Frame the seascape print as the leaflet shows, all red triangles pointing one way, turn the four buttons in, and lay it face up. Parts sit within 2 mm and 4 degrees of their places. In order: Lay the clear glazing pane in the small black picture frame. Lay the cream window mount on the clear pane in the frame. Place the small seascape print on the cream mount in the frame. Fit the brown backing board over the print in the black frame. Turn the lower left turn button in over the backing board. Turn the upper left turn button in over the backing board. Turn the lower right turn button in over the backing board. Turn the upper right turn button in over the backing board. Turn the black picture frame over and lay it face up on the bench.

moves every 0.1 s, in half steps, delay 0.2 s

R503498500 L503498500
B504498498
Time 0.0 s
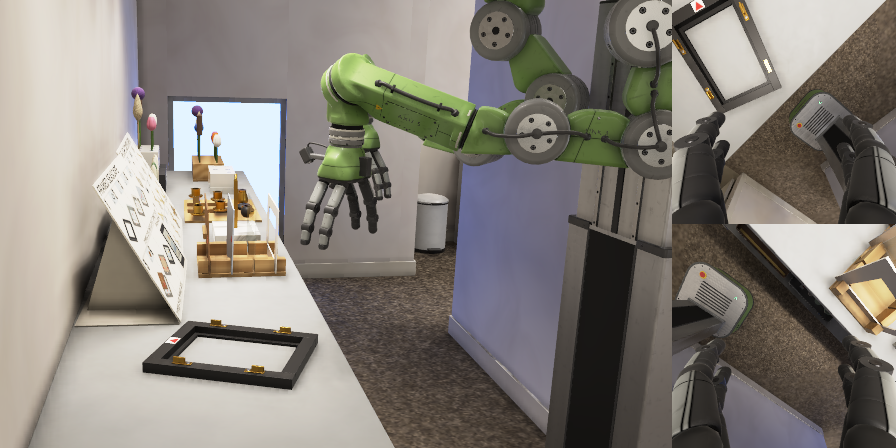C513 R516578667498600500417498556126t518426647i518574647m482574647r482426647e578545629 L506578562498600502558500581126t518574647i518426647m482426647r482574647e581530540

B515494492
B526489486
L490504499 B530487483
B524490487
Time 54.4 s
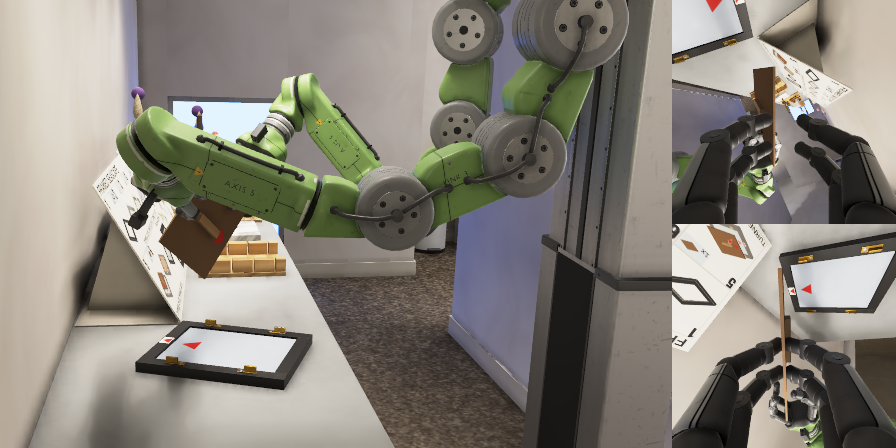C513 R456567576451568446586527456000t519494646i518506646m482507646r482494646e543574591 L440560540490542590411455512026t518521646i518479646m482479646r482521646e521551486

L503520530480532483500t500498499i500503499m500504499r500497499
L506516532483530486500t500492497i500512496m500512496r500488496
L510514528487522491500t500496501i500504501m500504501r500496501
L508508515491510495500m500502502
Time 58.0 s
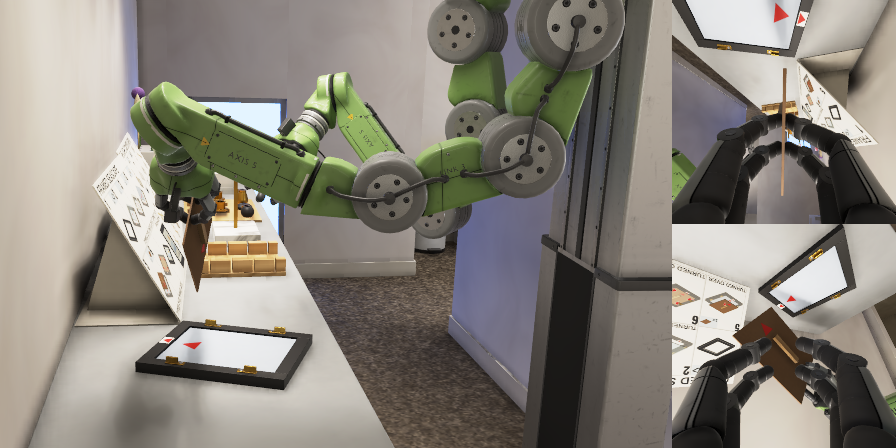C513 R472568590449568448562488422026t519479646i518521647m482521646r482479647e553573590 L446567547493565576400496495000t518506646i518493646m482493646r482506646e521547492

R540574519455568445500 L540510490516404469500
R526568512455568445500 L546514487525404469500
R514560505457566443500 L551522484535406469500
R504554498456564441500 L557528478542410470500
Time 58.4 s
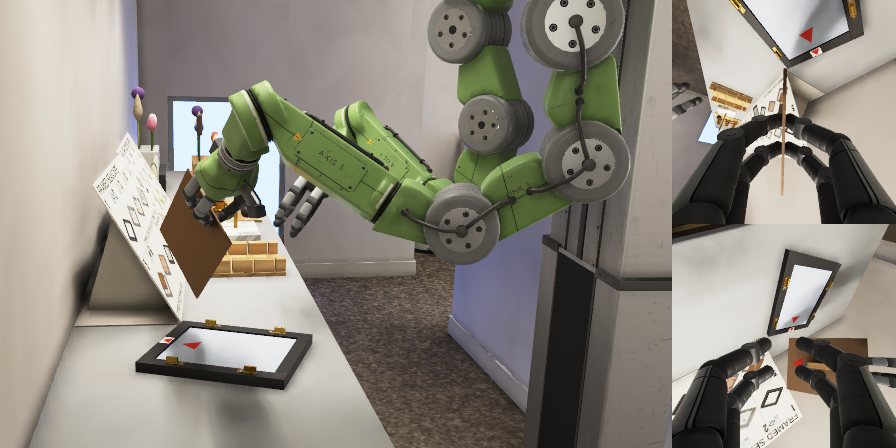C513 R483584595450571451504445417026t519479646i518521647m482521646r482479647e565573581 L453568545458567561431520431000t518506646i518493646m482493646r482506646e545557493

R494548492458562439500 L562534472550414470500
R486542488459562438500 L566538470556418469500
R478534483460562436500e473500524 L565544469560424470500
R470530479463560433500e461502530 L562548469562432472500
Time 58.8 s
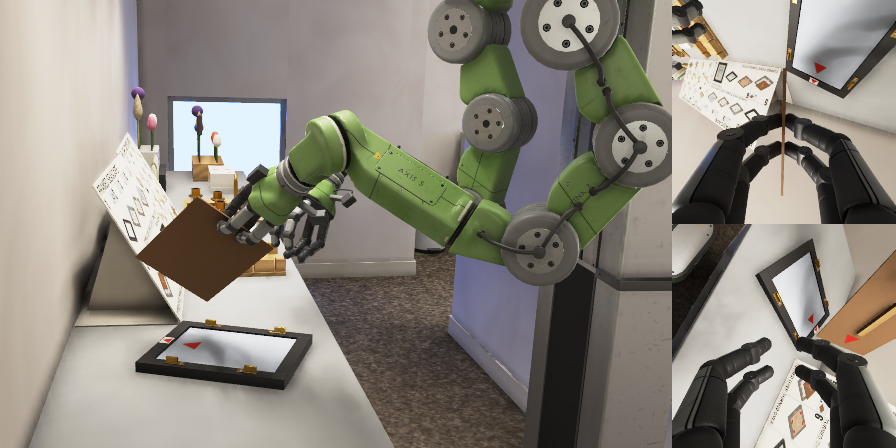C513 R483596594460575448442435451026t519479646i518521647m482521646r482479647e566572581 L465574539436561547494556417000t518506646i518493646m482493646r482506646e571562489

R463526478467556434500 L551546473555446474500
R463524478472552438500 L537540479545460476500
R467518480477542448500 L522534487534474482500
R473514485483532459500 L511524494525484487500
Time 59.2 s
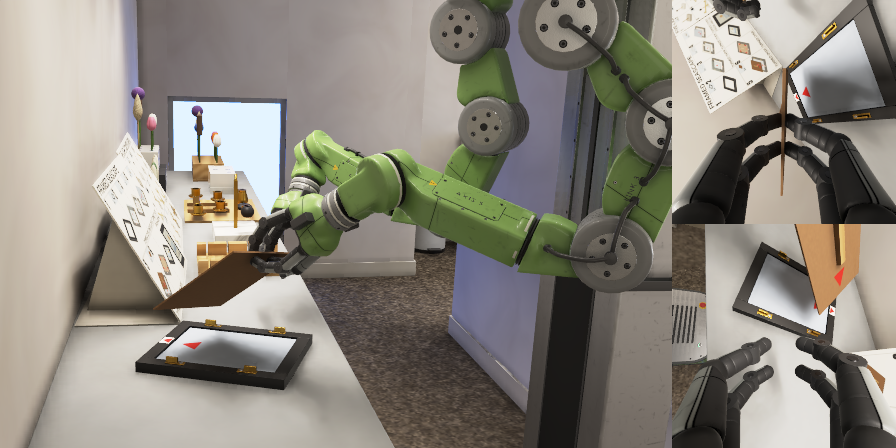C513 R476603590474578443405468499026t519479646i518521647m482521646r482479647e558572587 L477584533428557540539580455000t518506646i518493646m482493646r482506646e591561481

R481512489488520471500 L505512497512492492500
R487512491495508482500
R492508493498502490500
hold
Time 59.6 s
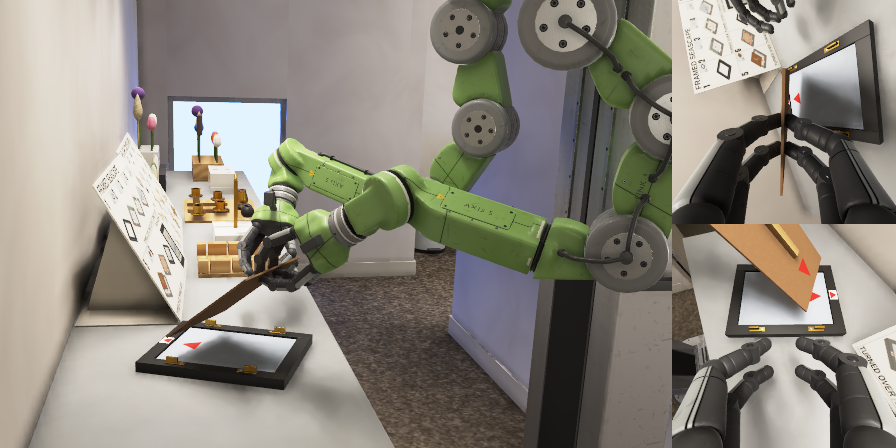C513 R471607586484577438402497521026t519479646i518521647m482521646r482479647e549570591 L479588532429558540550582472000t518506646i518493646m482493646r482506646e595560479

R501500498
hold
hold
hold
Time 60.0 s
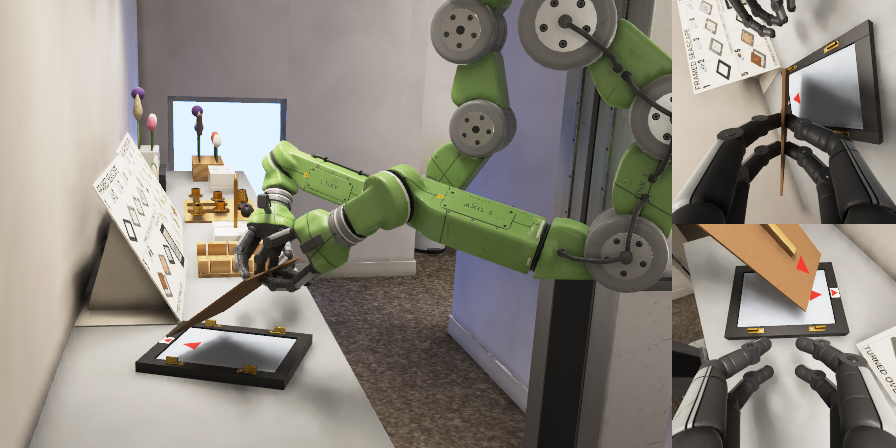C513 R470608586487577437402500521026t519479646i518521647m482521646r482479647e547569592 L479588532429558540550582472000t518506646i518493646m482493646r482506646e595560480

Re501488498 L495518506500498500500e493492499
L488536511500496500500e487496499
L491542508e490504499
L499542502e498510499
L502534501502496501500e498508496
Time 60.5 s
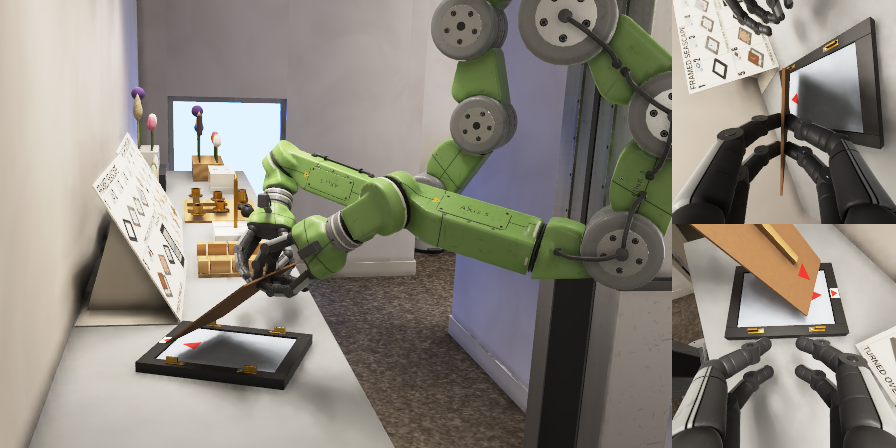C513 R470607586486577437402500521026t519479646i518521647m482521646r482479647e547568592 L477592533428558539551582472000t518506646i518493646m482493646r482506646e594560480

L502526507500492500500
L503514518500488500500
L500506527500482500500
L498500533500478500500
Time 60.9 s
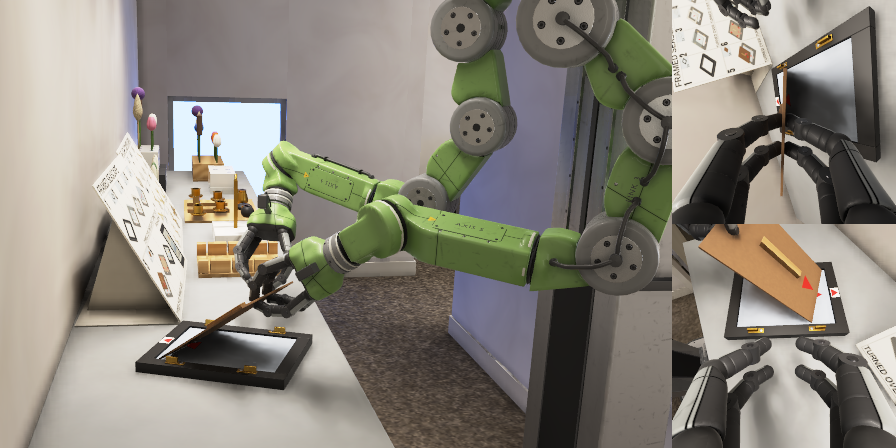C513 R470608586486577437402500521026t519479646i518521647m482521646r482479647e547569592 L477600534427558537552582474000t518506646i518493646m482493646r482506646e592561479

L497498534500476500500
L497498534500476500500
L495500530500478500500
L493498520500486500500
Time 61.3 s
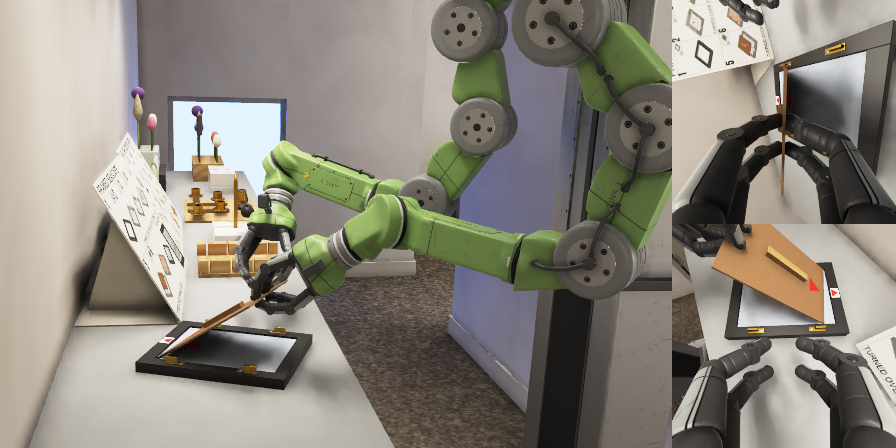C513 R470608586486577438402500521026t519479646i518521647m482521646r482479647e547568592 L476600540422557525555582482000t518506646i518493646m482493646r482506646e586563478

L492498512501494498500t500483491i500527483m500527484r500475485
Lt500494498i500510496m500510496r500491496
Lt500501500i500499500m500499500r500501500
L500500497500500500500
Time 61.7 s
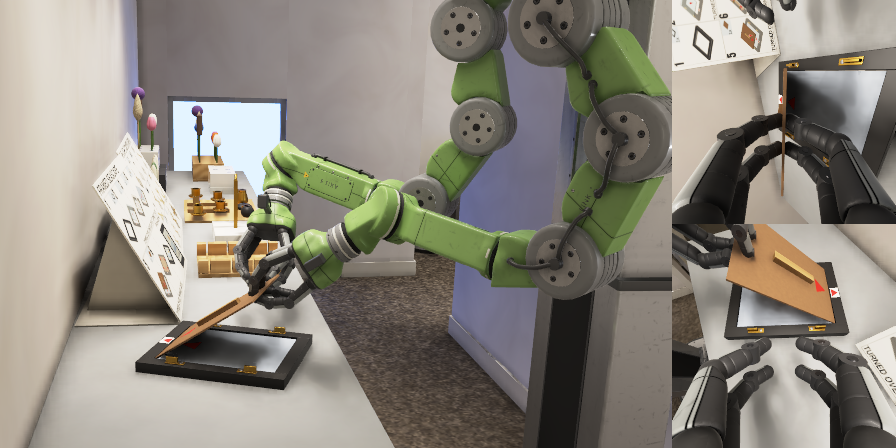C513 R470608586486577437402500521026t519479646i518521647m482521646r482479647e547568592 L474600545420557516556582488000t518506646i518493646m482493646r482506646e580564481

Lt500501499i500498500m500498500r500501500
L500500500t500502500i500498500m500498500r500501500
Lt500506500i500495500m500494500r500506500
Lt500510500i500491500m500491500r500511500
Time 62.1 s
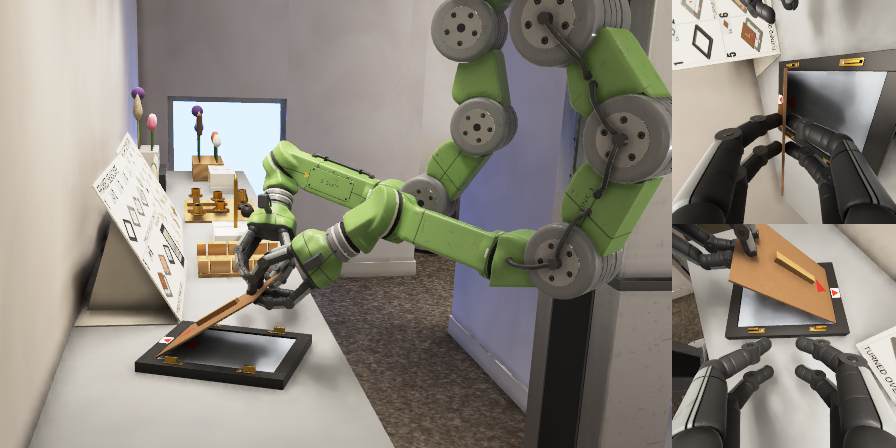C513 R470608586486577437402500521026t519479646i518521647m482521646r482479647e547568592 L474600545420558516556582488001t518508646i518491646m482491647r482508646e579564481

Lt500508500r500510500
Lr500508500
Lr500502500
Lm500499500
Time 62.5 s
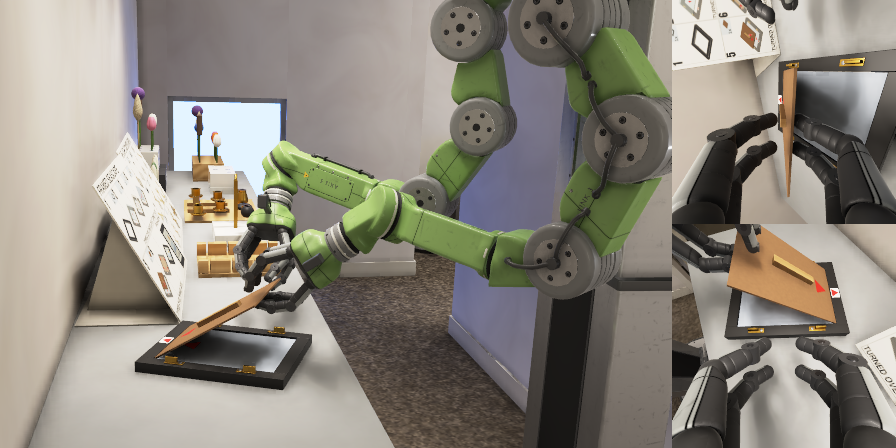C513 R470608586486577437402500521026t519479646i518521647m482521646r482479647e547568592 L474601545420558516557582488018t518517646i518484646m482483647r482517646e579564481

Lr500499500
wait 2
L514514496498500490500
L524530494496500478500
L524540494494500471500
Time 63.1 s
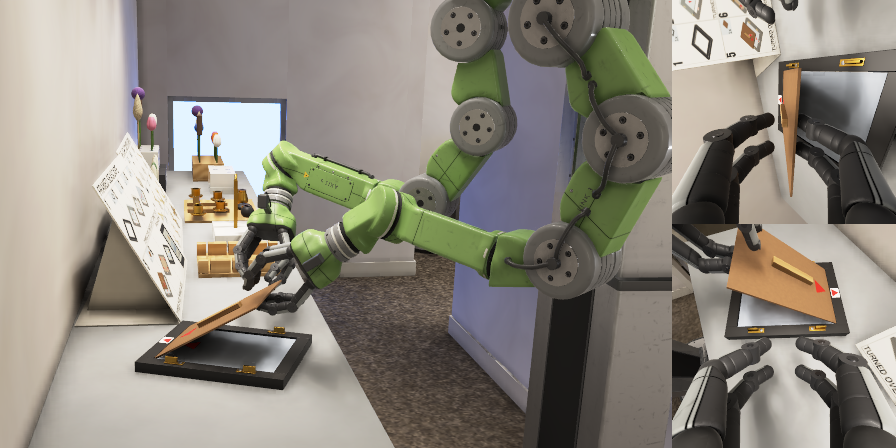C513 R470608586486577437402500521026t519479646i518521647m482521646r482479647e547568592 L474601545421558516557581488021t518519646i518481646m482481647r482519646e579564481

L520544496494500471500
L517546496495500472500
L513546498494500473500
L510540498496500478500t500500501
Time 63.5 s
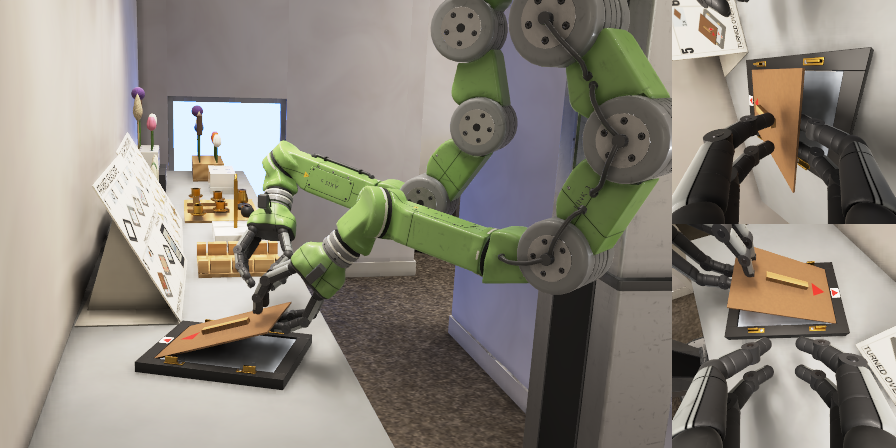C513 R470608586486577437402500521026t519479646i518521647m482521646r482479647e547568592 L479611544434574513573567485021t518519646i518481646m482481647r482519646e578564483

L508530497497500482500
L511520496498500487500
L514510496498500490500
L517500496498500493500t500500499
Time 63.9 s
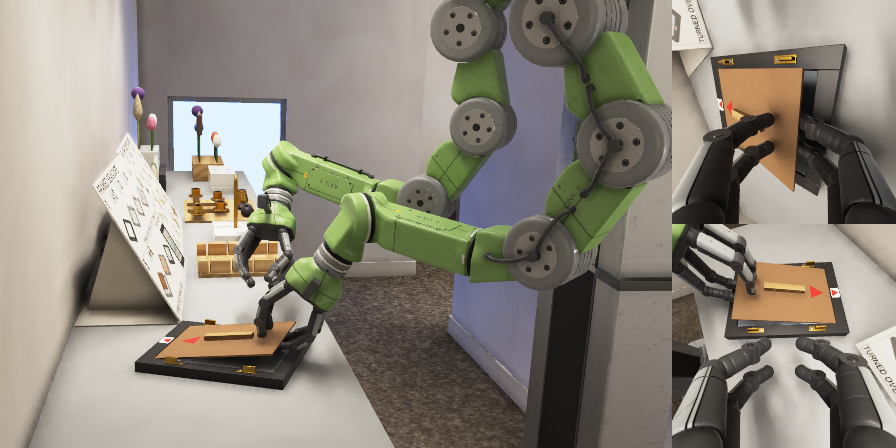C513 R470608586486577437402500521026t519479646i518521647m482521646r482479647e547568592 L481619544447584511582555483022t518519647i518481646m482481647r482519646e574563487

R501498496 L518492495498500493500t500502499i500498500m500498500r500502500
R495498475 L517474496500502494500
R489498445 L511460494502502494500i500498500r500501500
R483506413 L494464489507504483500
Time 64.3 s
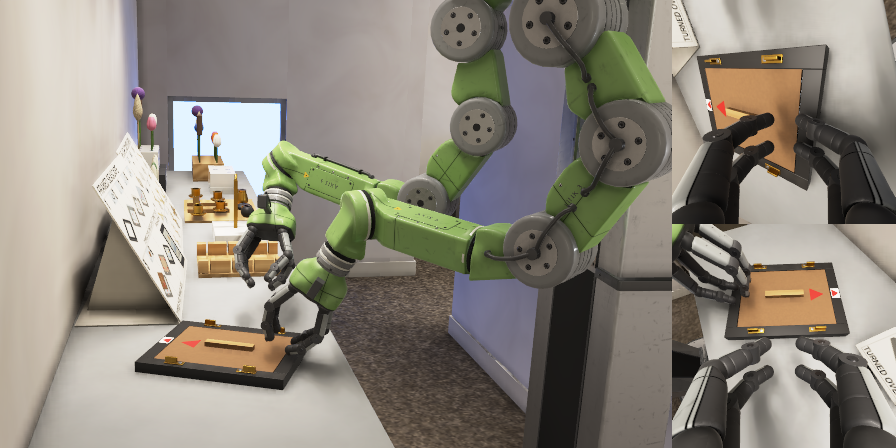C513 R470608585486577437402500521026t519479646i518521647m482521646r482479647e547568592 L485619543451587510585550483024t518520647i518481646m482480647r482520646e574563487

R477516390498498499500 L472478481513506467500
R472516383497498500500 L449490464521508452500
R473514388495500503500 L435500446527508444500
R480516416 L434500429533508447500
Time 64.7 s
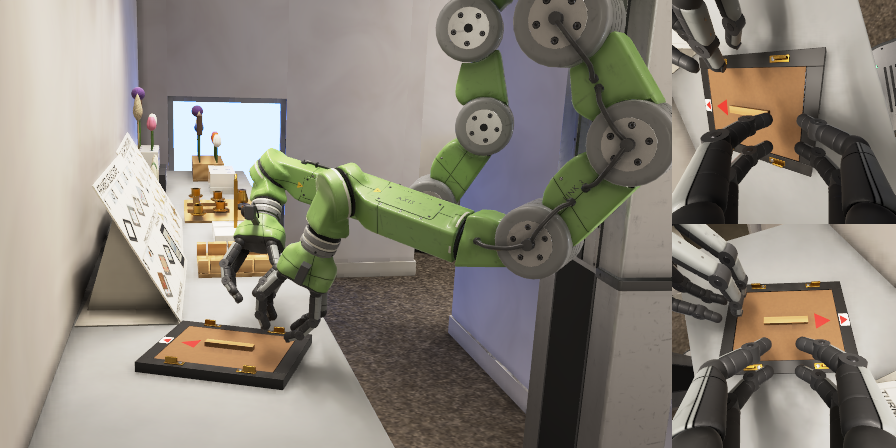C513 R465610565488577437402501520026t519479646i518521647m482521646r482479647e548569589 L482613540468593518592535482026t518521646i518479646m482479647r482521646e570560489

R488518447496502502500 L445498420538508456500
R495510475 L466502436531506471500
L486508461519504482500
R506496500499500502500 L498508485509502489500
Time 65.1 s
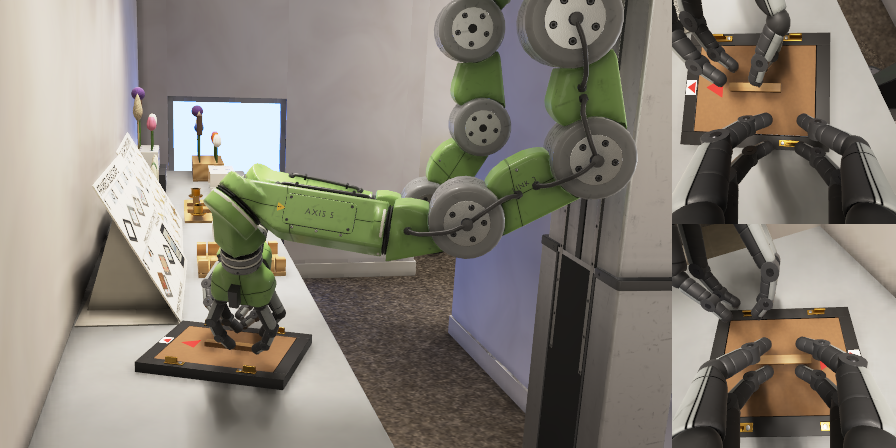C513 R461614549487575435402501520026t519479646i518521647m482521646r482479647e546570587 L469613525503590543598505481026t518521646i518479646m482479647r482521646e547554492

L501504496
L501502498500500500500
hold
hold
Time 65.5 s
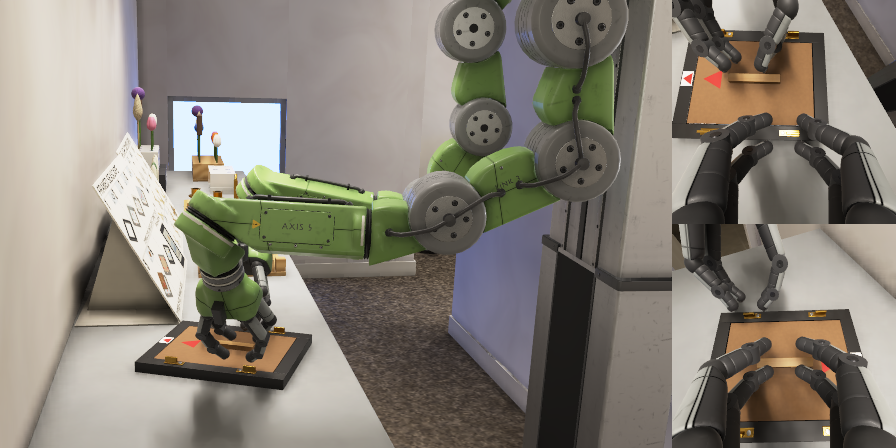C513 R461613549486575435402500520026t519479646i518521647m482521646r482479647e547570587 L468615522510587549598500480026t518521646i518479646m482479647r482521646e539553489

hold
hold
hold
R499516502 L500504500
R496534502500498500500 L497512497
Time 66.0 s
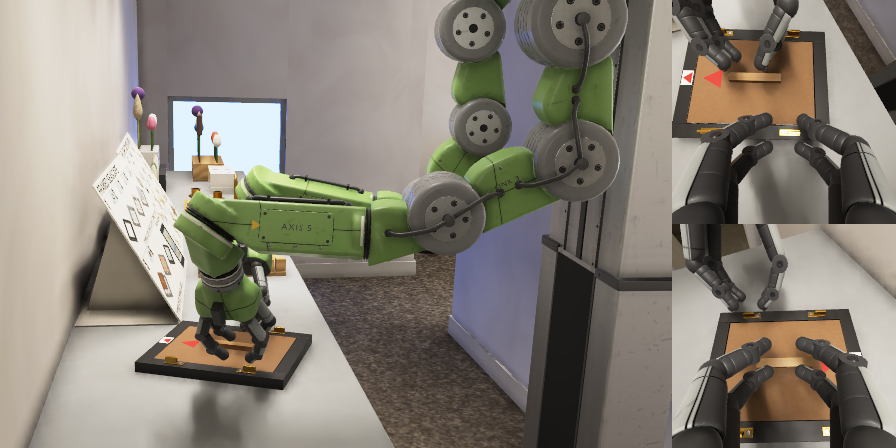C513 R461613549486575435402500520026t519479646i518521647m482521646r482479647e547570587 L468615522510587549598500480026t518521646i518479646m482479647r482521646e539553489

R497540500 L497516497
R500536500 L498518499
R503532500 L503520503
R504534501 L505520507
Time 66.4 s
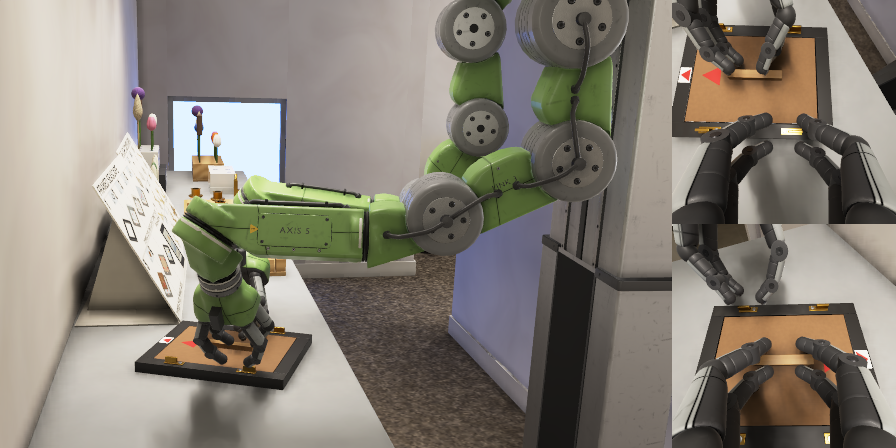C513 R460619549487574434402500519026t519479646i518521647m482521646r482479647e545571587 L467617522510587549598500480026t518521646i518479646m482479647r482521646e538553489

R507536501m500502501 L505516515
L502508523
Rm500503502r500502502 L500504524
Rr500503502 L500506527501500498500
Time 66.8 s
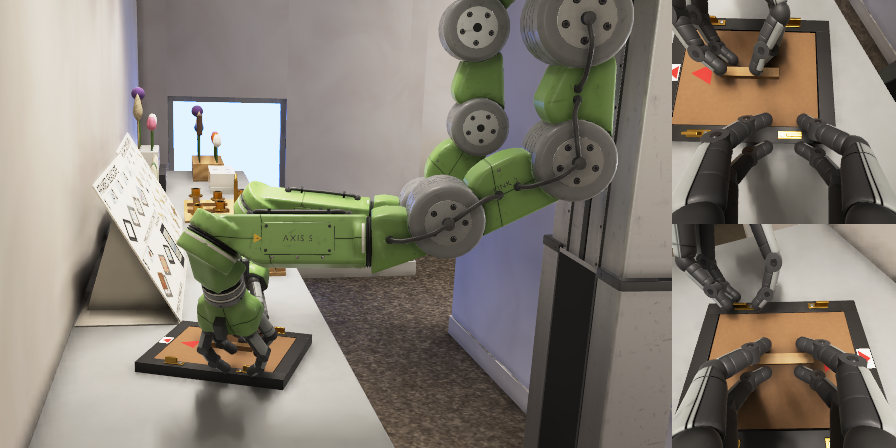C513 R460621549486574434402499520026t519479646i518521647m482519645r482477645e544571587 L469621523510587549598500480026t518521646i518479646m482479647r482521646e538554490

L496506529
Rm500504502 L493506529m500498501r500501501
Rm500504503r500503503 L489506528
Rr500504503 L485506524m500497501
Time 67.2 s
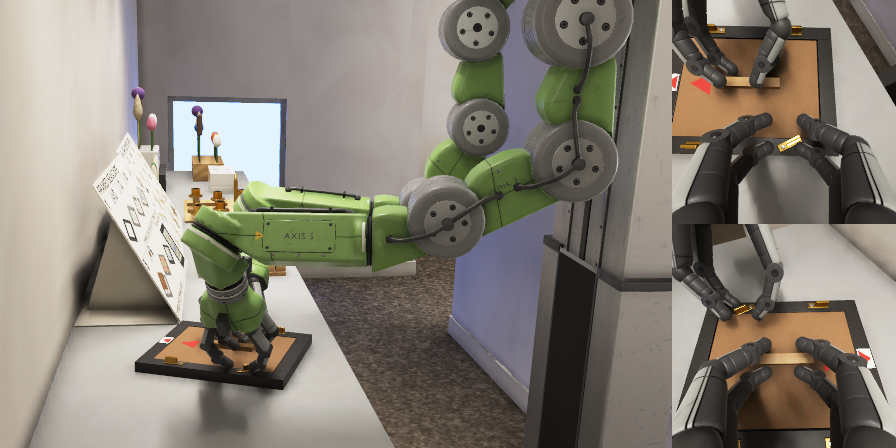C513 R460621549486574434402499520026t519479646i518521647m482520645r482477645e544571587 L469621527510587548598501479026t518521646i518479646m482481646r482521646e538554491

Rm500504503 L482506521r500498501
L479504518m500499500
Rm500505502 L473504516r500494500
L471504515m500501500r500491500
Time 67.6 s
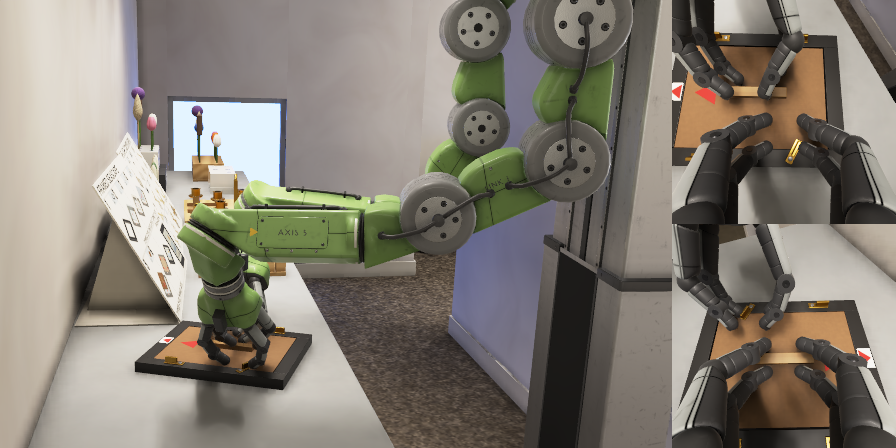C513 R460620549486574434402499520026t519479646i518521647m482520646r482478646e544571587 L467621531510587548598500479026t518521646i518479646m482479647r482526647e535554492

L477506511r500487499
L488504508r500483498
Rm500505502 L507494501r500479497
L512482492r500477496
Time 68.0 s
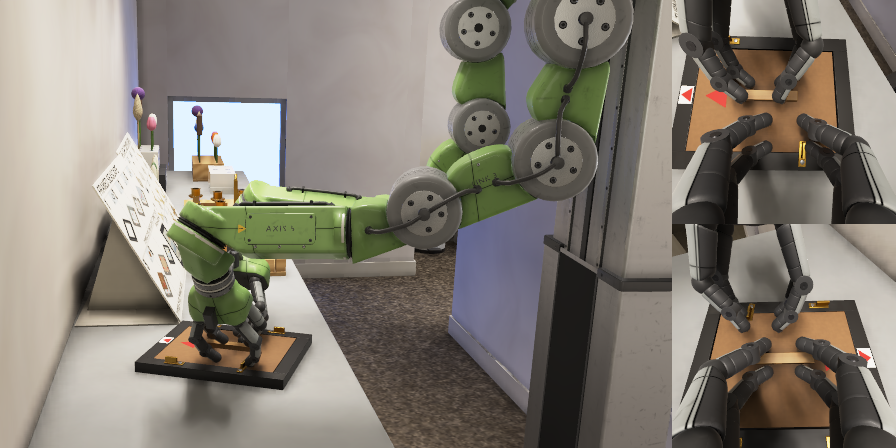C513 R460620549486574434402499520026t519479646i518521647m482520647r482479646e545571587 L464620532511587548598499479026t518521646i518479646m482479647r482534649e531552493

L467478480r500481495
Rm500506502 L416484469r500486495
L389496475r500486494
L386506488r500480493
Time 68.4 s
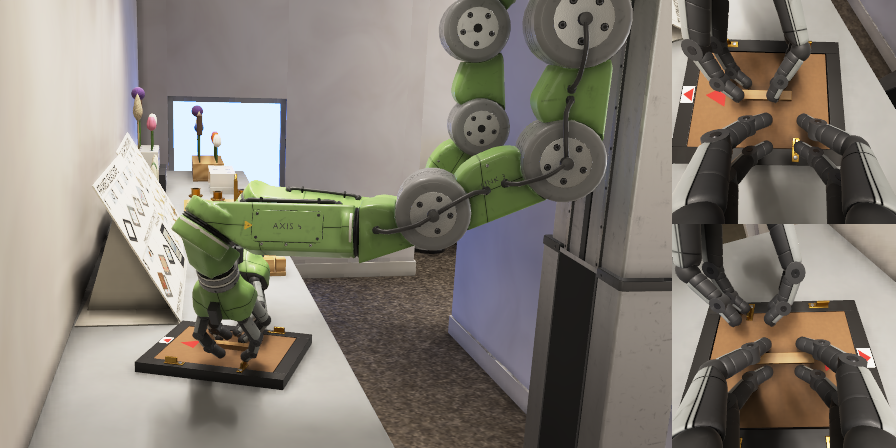C513 R460620549486574434402499520026t519479646i518521647m482520647r482479647e544571587 L464618530510587549598500480026t518521646i518479646m482479647r482523649e532552492

Rm500502501r500498502 L425518498r500503500
Rr500498502 L465520504r500509503
Rm500503502r500498502 L494520513r500510503
L500510521
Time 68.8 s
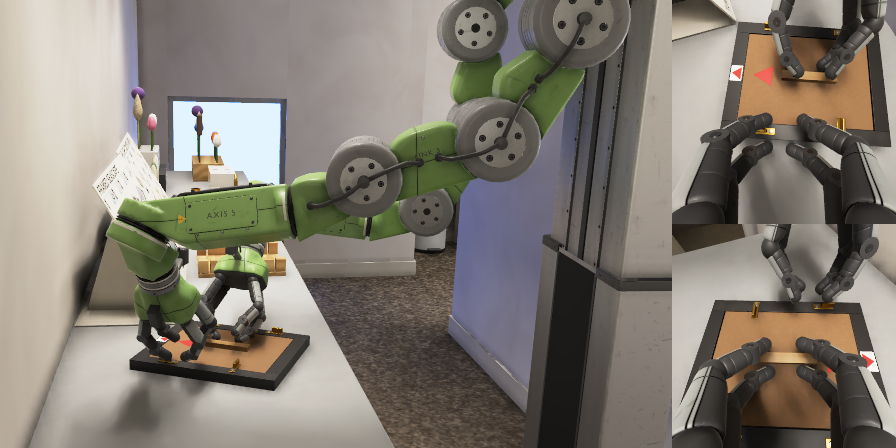C513 R459620549486574434402499520026t519479646i518521647m482522647r482481646e545571587 L444619527511586549598499479026t518521646i518479646m482479647r482511644e510541492

Rm500502502 L500504524
Rr500497503 L505506525
Rr500496503 L509506526m500499500
L513506530
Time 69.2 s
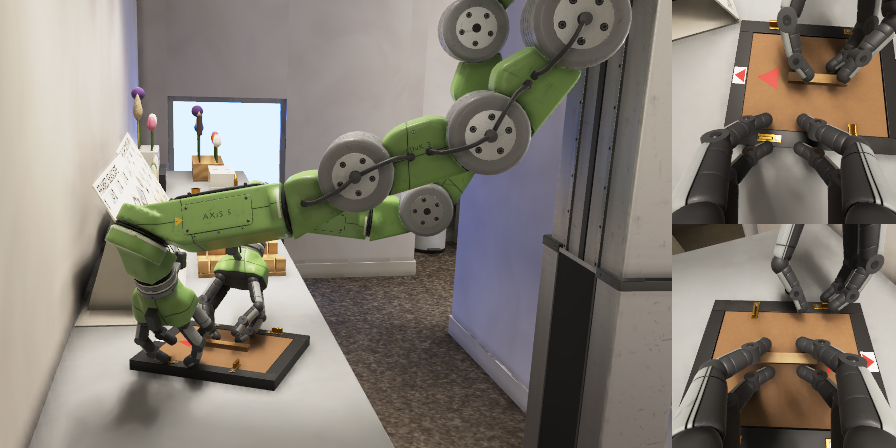C513 R459620549485574434402499520026t519479646i518521647m482522646r482481646e545571587 L443621530510587549598500480026t518521646i518479646m482480646r482520646e509541493

Rm500501502r500496503 L518504529r500502501
Rr500495503 L523506523
L524506515m500506500
Rr500495503 L525506511m500509499
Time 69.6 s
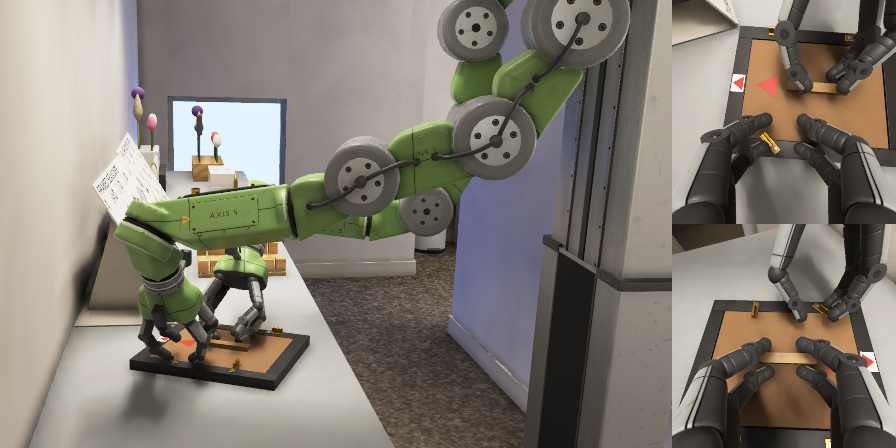C513 R459620549486574435402499520026t519479646i518521647m482522646r482481646e545571587 L445621533509587548598501481026t518521646i518479646m482474647r482520646e512543495

L526506507m500513499
L527506502m500516498
L523506501m500518497
Lm500523495
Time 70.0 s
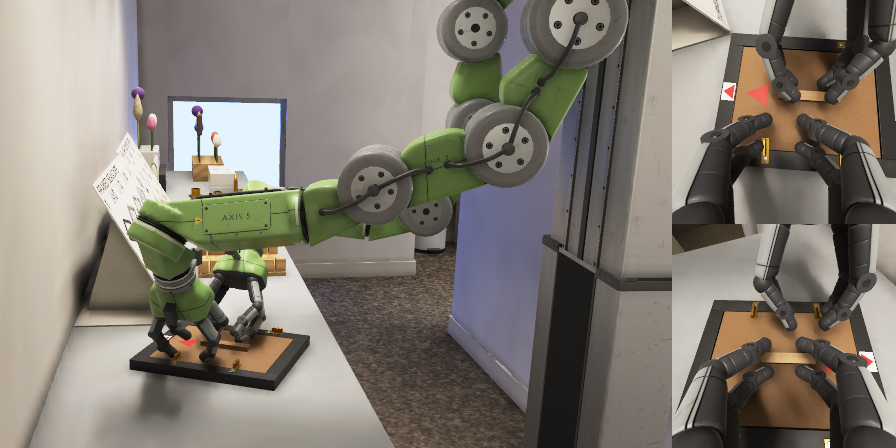C513 R459620549486574434402499520026t519479646i518521647m482521647r482480646e545571587 L449621535509587549598501480026t518521646i518479646m482468648r482521647e517546495

Rr500495504 L513508501m500528494
Rm500503502 Lm500531493
Lm500533491
Lm500536490
Lm500538488
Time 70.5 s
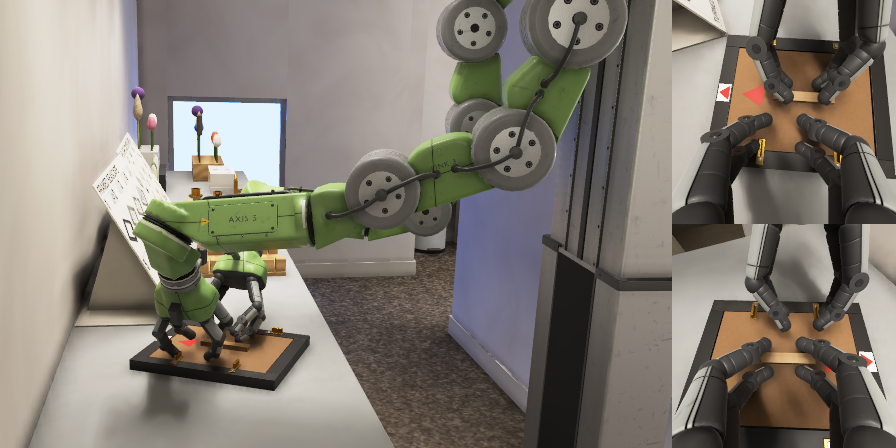C513 R459620549486574434402499520026t519479646i518521647m482521647r482480646e545571587 L450620535508587549598502480026t518521646i518479646m482464649r482521647e519547495

R511534499500502497500r500494504 L500500503500504494500m500540487
R506528500500508497500m500504502 L479486508500510494500m500542485
R504512501501508498500r500494503 L489480509500510497500m500541484
R507490504 L523482504m500531485e521512500
R529476525500502500500 L547494520m500499501
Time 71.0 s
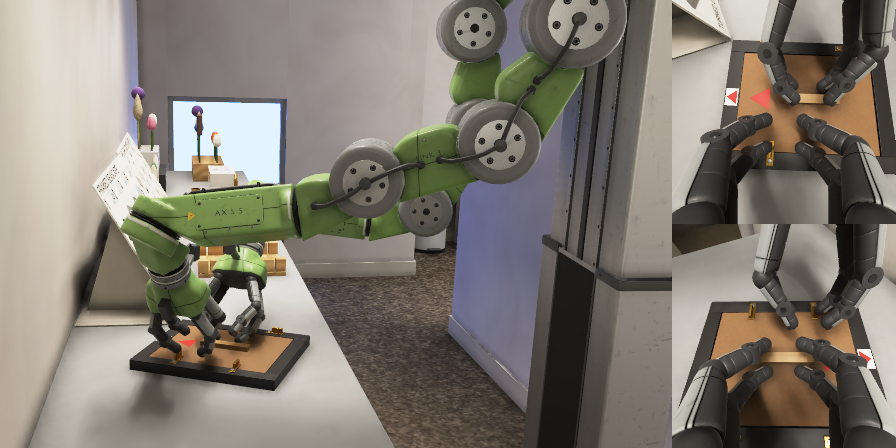C513 R459620550484574435403500523026t519479646i518521647m482520647r482479647e545571587 L447618537512587549597501476026t518521646i518479646m482485645r482521647e514543496

R558470558m500501500r500498500 L556506549m500479510
R580486578499500502500m500498498r500503498 L547518552m500475511
R585506579r500505497 L528528535m500483506
R560520555m500498499 L512534516m500491503
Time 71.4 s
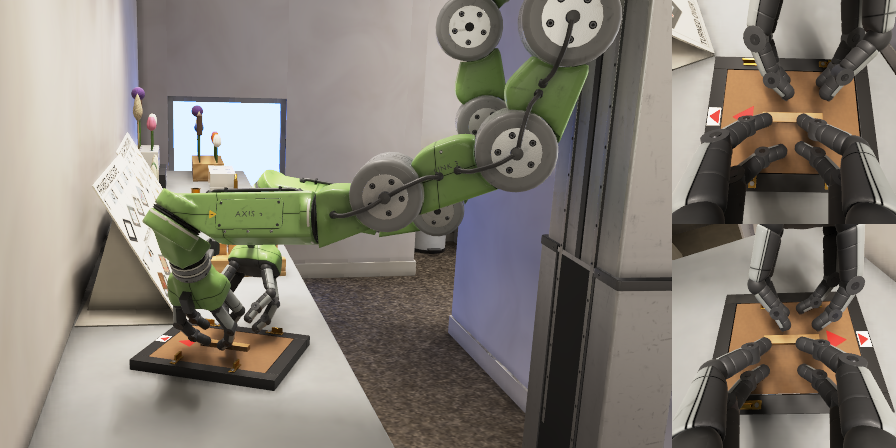C513 R466616558483575435403500525026t519479646i518521647m482523648r482475649e552571587 L456619543512587548597500475026t518521646i518479646m482492642r482521647e522548498

R524526518 L503530503
R502520491 L504532498r500499501
R494512479 L505532497
R491506476 L505532497m500496502r500498502
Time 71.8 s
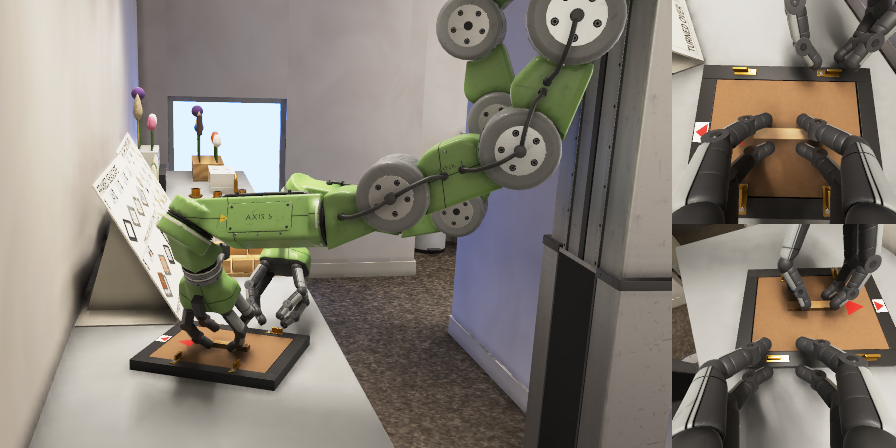C513 R477620567483574435403500524026t519479646i518521647m482521647r482479646e560571586 L458621547512587548597501475026t518521646i518479646m482482645r482523645e523549500

R491504476 Lm500495502
R487504475r500500501 Lm500494502r500497502
R481504476 Lr500497503
R479504479m500502501 Lm500493503r500496503
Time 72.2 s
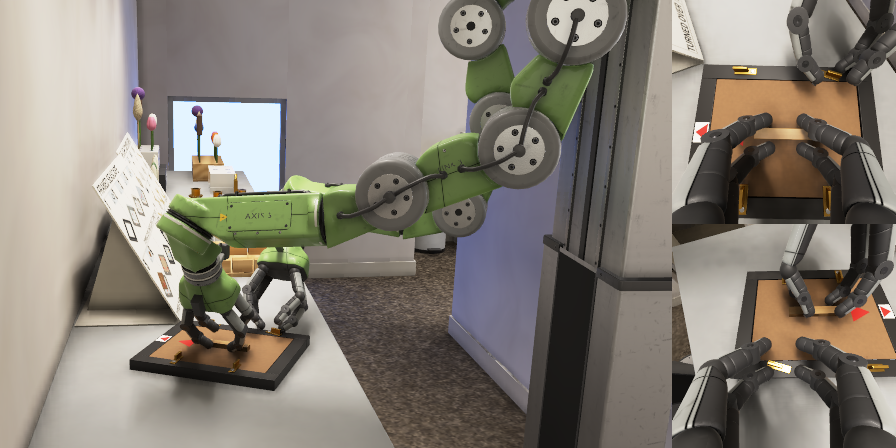C513 R476620564484575436403499524026t519479646i518521647m482520646r482480646e561571586 L458621547512587547597500475026t518521646i518479646m482482645r482523645e522549500

R478504483m500503501r500500501 Lm500492503
R475504489m500502500 Lr500496503
R474504493m500501500 Lm500492503
R471504496m500499500r500505500 Lm500492503r500497503
